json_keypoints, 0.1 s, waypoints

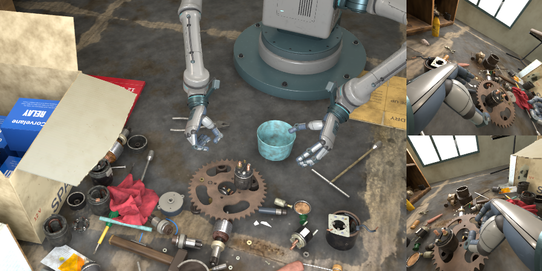R 751 -40 156, 21 74 -64, 96 -27 0, 10, tips 17 27 104, 17 68 105, 6 37 87, -8 31 78, -19 32 70. L 671 187 190, 37 -79 -48, -84 -51 18, 90, tips 15 5 122, 21 -99 120, 4 -100 122, -13 -101 119, -28 -98 100. Camera 1613 375 1154, -63 -33 -70, -44 90 -3
{"right": {"points": [726.3, -129.0, 232.6, 736.5, -36.0, 155.9, 765.8, -44.2, 155.8], "thumb": [17.2, 27.1, 103.7], "index": [17.5, 68.4, 104.8], "middle": [6.4, 36.7, 86.7], "ring": [-8.5, 31.4, 78.3], "little": [-18.6, 31.9, 70.4]}, "left": {"points": [625.8, 282.6, 247.5, 624.6, 159.6, 199.9, 716.9, 215.1, 180.2], "thumb": [14.8, 4.7, 121.9], "index": [21.3, -99.2, 120.5], "middle": [4.0, -100.5, 122.4], "ring": [-12.5, -100.6, 119.4], "little": [-28.3, -98.5, 100.1]}}

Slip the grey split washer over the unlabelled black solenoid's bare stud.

{"right": {"points": [740.6, -96.9, 200.6, 742.6, -21.0, 106.4, 771.7, -29.2, 105.3], "thumb": [17.1, 26.9, 103.7], "index": [17.0, 68.6, 104.8], "middle": [6.9, 36.1, 86.6], "ring": [-8.5, 30.7, 77.9], "little": [-17.4, 32.3, 71.1]}, "left": {"points": [652.3, 263.5, 217.1, 647.6, 140.4, 169.9, 744.8, 189.8, 158.6], "thumb": [15.1, 5.3, 121.9], "index": [21.2, -99.5, 121.0], "ring": [-12.6, -100.6, 119.4], "little": [-28.3, -98.5, 100.4]}}
